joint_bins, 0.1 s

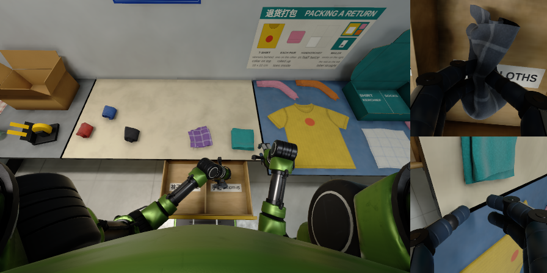R joints 16 -18 122 0 -105 -16, 422 -293 884, 64 0 -77, 77 0 64, 20, tips 0 -19 145, 12 18 146, -12 18 146. L joints -47 -9 96 28 -58 127, 311 -80 764, 5 1 -100, 1 -100 -1, 1, tips 0 14 145, 12 -5 146, -12 -4 146. Torso joints 678. Base. Head 0 62. Camera 96 -1 1665, 47 0 -88, 0 -100 0

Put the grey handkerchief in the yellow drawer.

128 128 128 128 128 128 40 128 128 128 128 128 128 128 128 128 128 129 123 129 131 126 0 128 128 128 128 128 128 128 128 128 128 128 128 128 128 128
